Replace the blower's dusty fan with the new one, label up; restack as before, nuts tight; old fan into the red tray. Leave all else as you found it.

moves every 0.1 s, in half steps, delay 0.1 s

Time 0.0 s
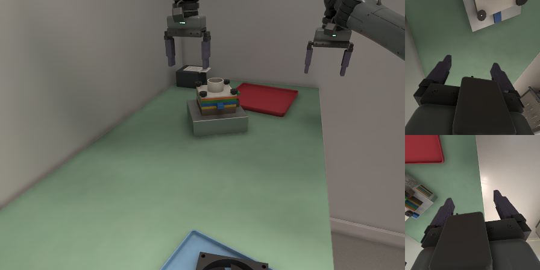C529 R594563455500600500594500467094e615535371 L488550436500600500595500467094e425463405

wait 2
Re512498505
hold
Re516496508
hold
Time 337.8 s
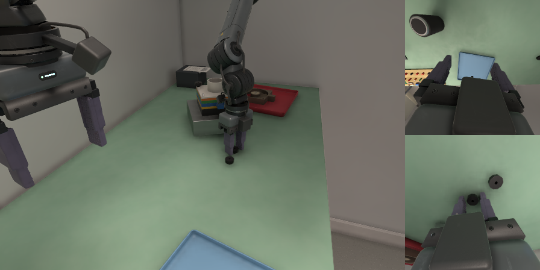C529 R522613421500600500422499438027e533501483 L454550321500600500552500585094e470463253

hold
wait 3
R500494500
R500486502500496500500
R502472508500472500500
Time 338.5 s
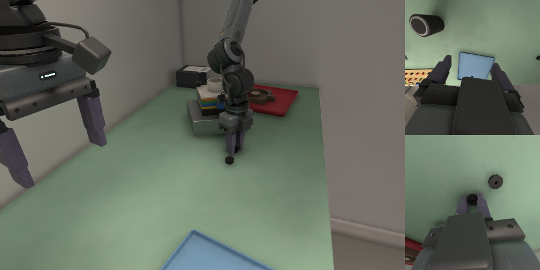C529 R522612421500600500422499438024e533500484 L454550321500600500552500585094e470463253

R501458514500444500500e500472518
R501448529500422500500e505458530
R504444540500408500500e514450540
R504444550502402500500e519446543
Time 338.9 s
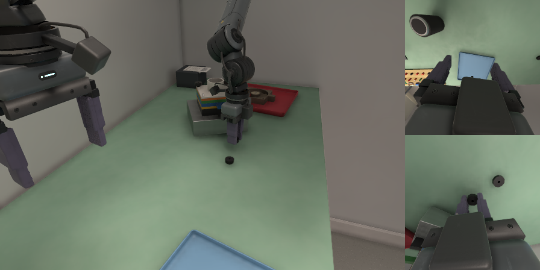C529 R522601427499600500468499405024e534491491 L454550321500600500552500585094e471463253

R505448554502400500500e531452544
R503450555500400500500e535448543
R505450556500400498500e545452543
R503448557500400500500e549450540
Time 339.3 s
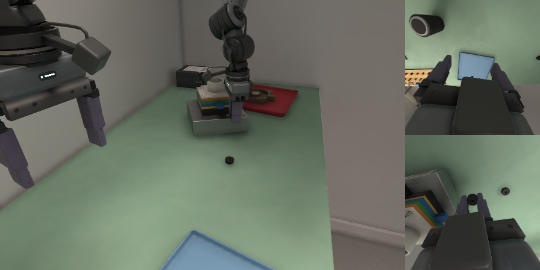C529 R523590438500600500534500406024e542480500 L454550321500600500552500585094e471463253

R505450556500400500500e548448536
R503450557500400500500e555456532
R503450557500400500500e556454528
R503452555500402500500
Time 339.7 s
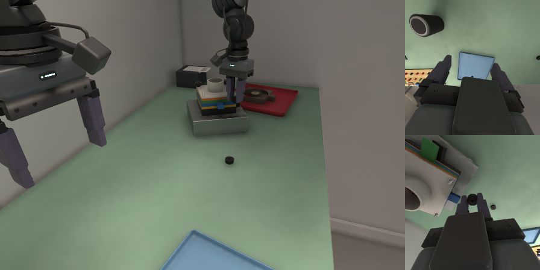C529 R524579451500600499590500456024e554468508 L454550321500600500552500585094e471462253

R504456550500408500500e556466519
R504468542502428500500e549484515
R504482532502448500500
R500496518500468500500
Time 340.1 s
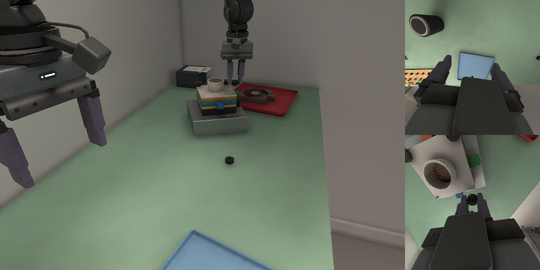C529 R524570461500600500599500516024e564463511 L454551321500600500552500585094e471463253

R499506506500486500500
R500508500
hold
hold
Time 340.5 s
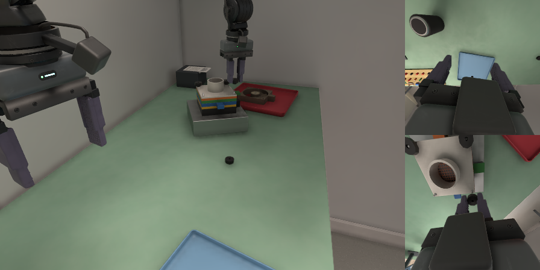C529 R524571463500600500597500526024e565463512 L454550321500600500552500585094e471463253

hold
R500500500
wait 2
R500514500
R500528498
R500528498
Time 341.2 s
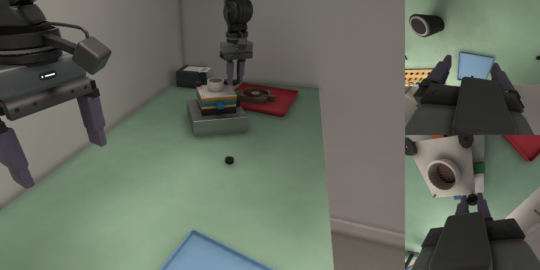C529 R524575463500600500597500526024e564465511 L454550321500600500552500585094e470463253

R500520500
R500516502
R500514500
hold
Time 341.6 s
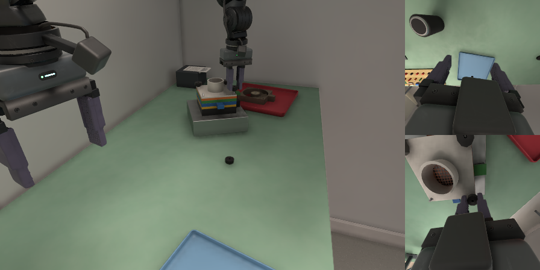C529 R524578463500600500597500526024e563467511 L454550321500600500552500585094e470463253

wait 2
R500500500
R500502500
R500506500
R500512500500506500500
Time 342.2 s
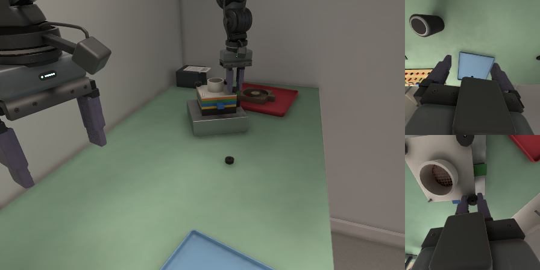C529 R524579463500600500597500526024e563468511 L454550321500600500552500585094e470463253

R500510500500546500500
R500504502500588500500
R500504502500608500500
R500504502500612500500e508510500
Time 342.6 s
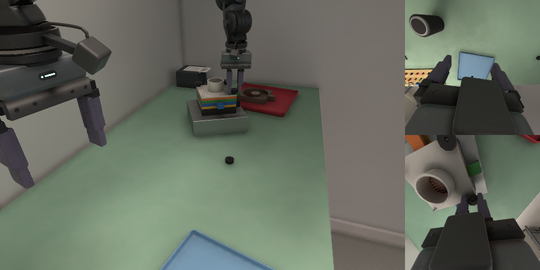C529 R524580462500600500598500482024e565471511 L454550321500600500552500585094e471463253

R500504502500612500500
R500504502500610500500
R500504502500610500500
R500504502500612500500
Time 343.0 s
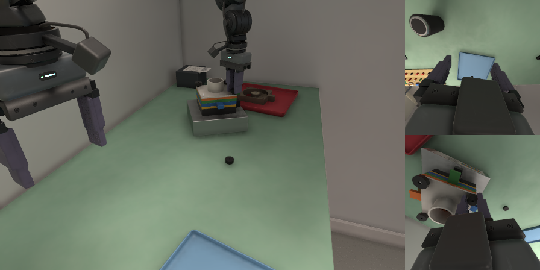C529 R524580463500600500552500415024e567473511 L454551321500600500552500585094e470463253

R500504502500612500500e508510500
R502504500500612500500
R502504500500612500500
R502504500500612500500
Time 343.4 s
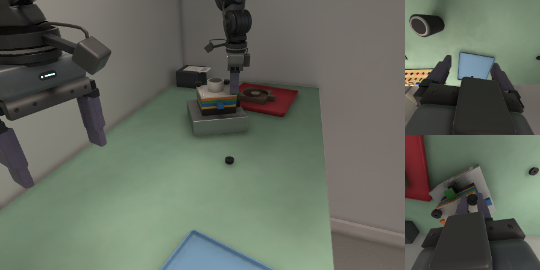C529 R524580463500600500470500405024e569476511 L454550321500600500552500585094e470463253

R502504500498612500500e508508498
R500504500498610500500
R500504500498610500500
R500504500498612500500
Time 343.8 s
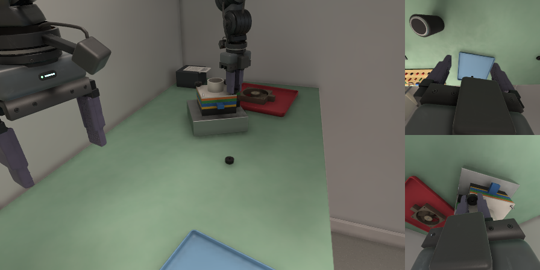C529 R524580463500600500409500459024e570478510 L454550321500600500552500585094e470463253

R500502500498612500500
R500502500498612500500e508508498
R500502500498612500500
R500502500498612500500
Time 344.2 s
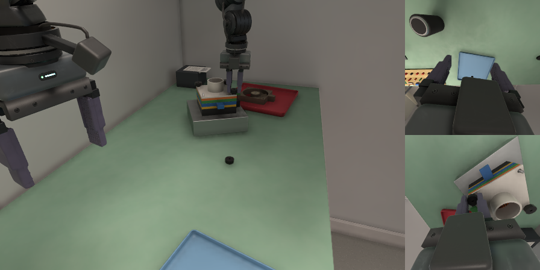C529 R524580463500600500409500541024e572480510 L454550321500600500552500585094e470463253

R500502500500612500500
R500502500500612500500e506508499
R498502500500612500500
R498502500500612500500
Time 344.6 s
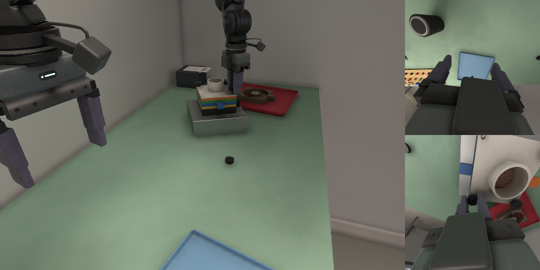C529 R524580463500600500471500596024e573483509 L454550321500600500552500585094e470463253

R498502500500610502500
R498502500500602502500e506504499
R498502500500564500500
R498502500500522500500
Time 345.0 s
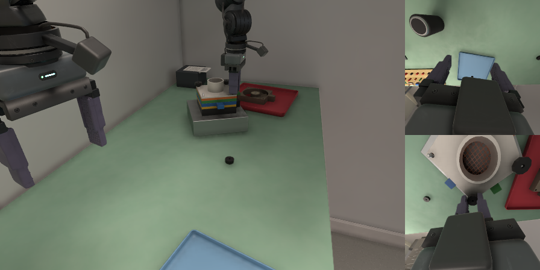C529 R524580462500600500548500588024e574484509 L454550321500600500552500585094e470462253

hold
hold
R500500500
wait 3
R500500500500500500510
R500500500500500500508
hold
